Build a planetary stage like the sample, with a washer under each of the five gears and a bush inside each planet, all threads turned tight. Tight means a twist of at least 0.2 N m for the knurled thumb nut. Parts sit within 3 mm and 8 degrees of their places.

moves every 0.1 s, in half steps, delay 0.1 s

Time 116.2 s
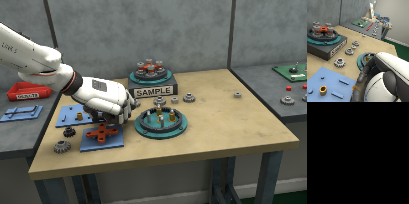C528 R463607425497594534599497514010t524545654i525589656m509562605r486557594l470555585e428500303

hold
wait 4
R499504498
R499508498498500499500
R499510498
R499508498
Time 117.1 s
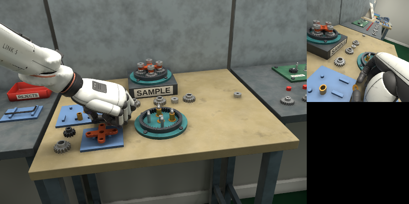C528 R462608425498594533599497514010t524544654i525589657m509562605r486557594l470555585e428500305

R499506498
R499504498
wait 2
R501500498t500503501i500498500
Rt500506501i500495500
Rt500505500
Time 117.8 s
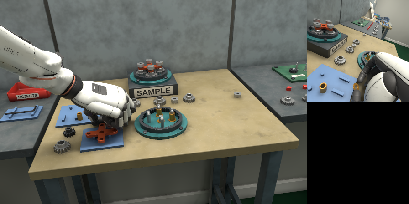C528 R462610425498594533599497514010t524545654i525589657m509562605r486557594l470555585e428500305

R502502499i501495500
Rt500502500i501495500
Rt500500499i500498499r500500499l500500499
Rt500502498i500497498m500500497r500501497l500501497
Rm500499495r500500496l501500496
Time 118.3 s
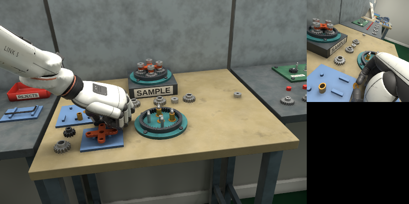C528 R463610425498594533599497514003t524549655i525584657m509562605r486557593l470555585e428500305

R499498498t501505498i501495498r500500496l501501496
R501498496496500501500t501506498i501494498m500500495r500500496l501501496
R500498494491500498500t501506498m500500495r500500496l501501496
R502498493487500497500r500501496
R502498493485500498500t500503499i500496498m500500496r500501496l500501497
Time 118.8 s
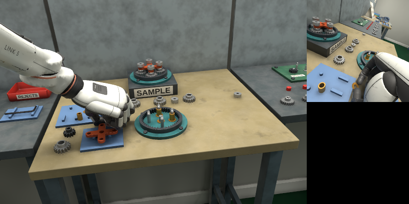C528 R463610424498595530599497514002t525550654i526583657m509562598r486557587l470557579e428500306

R502496493483500498500i500497498m500501496r500501497l500501497
R500494494482500497500r500501497
R499488498482500497500m500501498r499502498l500501499
R500484500483500498500
R500482500485500500500
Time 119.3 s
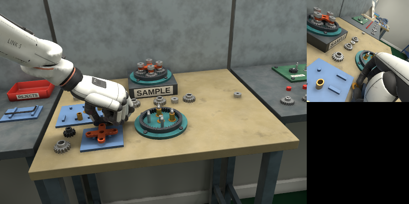C528 R463609422501599515599497515002t524550654i525583657m509563592r486559583l470558575e427502310

R501490498
R501496498
hold
Rm500500501
R501494498
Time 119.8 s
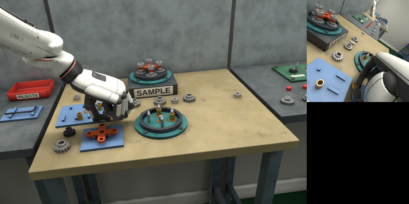C528 R463607422501600508599498515002t524550654i525583657m509563592r485559582l469559575e427502312

R511478495498500499500
R525460491498502499500
R553454483498504499500
R580456474496504499500
R595462470494506500500
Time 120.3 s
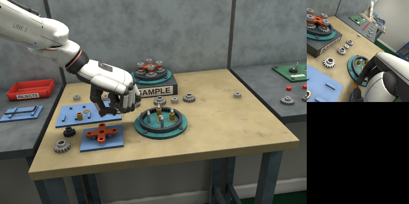C528 R474597418502600505599497513002t524550654i525583657m509563593r485559582l469559575e430501308

R597470467493506498500m500500499
R599480467493506498500t501504498i501495498m500501498r500501498l500500499
R591490469495506497500t501505498l500501498
R564510478497504497500t501506498i501494497m500501498r500501498
R536524488497502497500i501493497
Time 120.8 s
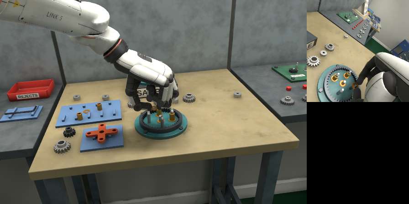C528 R497593410503600500600497508003t525550654i526583657m509564591r486560581l469559573e434501307

R515522494497502497500t501507497r500501499
Rt500505498i501494497m500500499l501500499
Rt501503499i501496498
Rt500502499i500497498m500499500l501499500
Rm500499502r500500501l501499501
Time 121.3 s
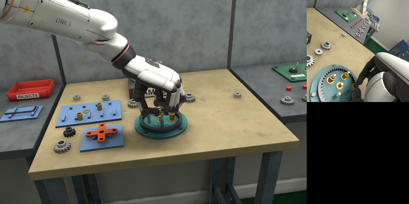C528 R500597409504600499600496507003t525550654i526583657m509564589r486561580l469560572e435502309

R499500498504500499500t500503499r500499502l501499502
R499502496m500500502
R499506496
R499508498502502499500
R500510500
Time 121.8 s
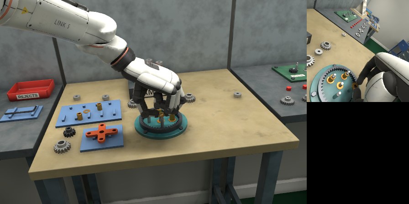C528 R500598409504600500600496507002t525550654i525583657m509563592r486560582l469558574e435502308

R499510498
R499510498
R499510498
R499510498
R499512498
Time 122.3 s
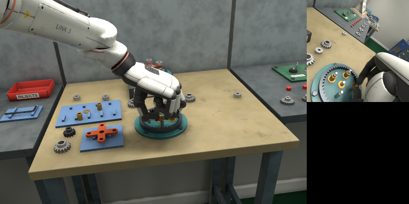C528 R501601409505600501600495506002t524550654i525583656m509563592r486560582l469558574e436502309

R499514498i501496499
R500512500
R500508500
R498510499t501503499
R498508501
